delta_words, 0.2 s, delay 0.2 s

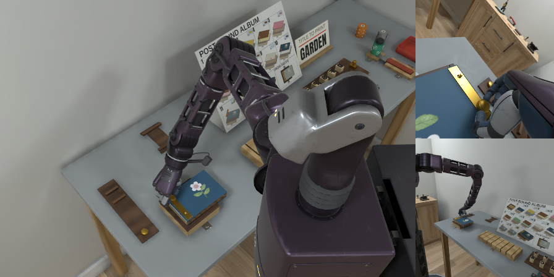R -106 1036 642, 0 100 0, -53 0 -85, 10, tips 14 21 91, 15 52 92, 5 36 63, -8 34 56, -18 33 50. Base. Camera 1895, 0 77 64, 100 0 0

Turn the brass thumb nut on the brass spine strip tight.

R down 1 cw 15 close 10t501514494i502488493m500500496r500500497l500500498
